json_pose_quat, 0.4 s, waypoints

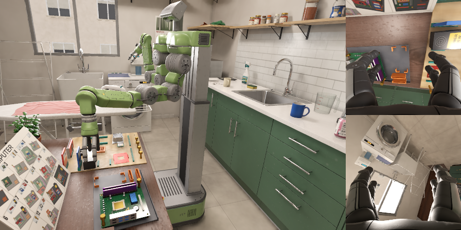R 221 -631 1229, 24 -75 -62, 74 56 -39, 126, tips 18 -74 147, 18 74 147, -18 74 147, -18 -74 147. L 556 473 893, 0 14 -99, -4 -99 -14, 108, tips 18 62 147, 18 -62 147, -18 -62 147, -18 62 147. Base. Camera 459 1343 1381, -28 -90 -34, -96 28 4
{"right": {"position": [0.221, -0.631, 1.229], "rotation": [0.276, 0.327, 0.838, -0.339], "gripper": 0.126, "thumb": [0.018, -0.074, 0.147], "index": [0.018, 0.074, 0.147], "middle": [-0.018, 0.074, 0.147], "ring": [-0.018, -0.074, 0.147]}, "left": {"position": [0.556, 0.473, 0.893], "rotation": [0.071, -0.997, 0.022, 0.003], "gripper": 0.108, "thumb": [0.018, 0.062, 0.147], "index": [0.018, -0.062, 0.147], "middle": [-0.018, -0.062, 0.147], "ring": [-0.018, 0.062, 0.147]}, "base": [0.000, 0.000, 0.000]}

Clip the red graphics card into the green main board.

{"right": {"position": [0.221, -0.632, 1.229], "rotation": [0.277, 0.327, 0.838, -0.339]}, "left": {"position": [0.599, 0.393, 0.941], "rotation": [0.060, -0.964, 0.259, 0.008], "gripper": 0.081, "thumb": [0.018, 0.052, 0.147], "index": [0.018, -0.042, 0.146], "middle": [-0.018, -0.045, 0.147], "ring": [-0.018, 0.045, 0.147]}}
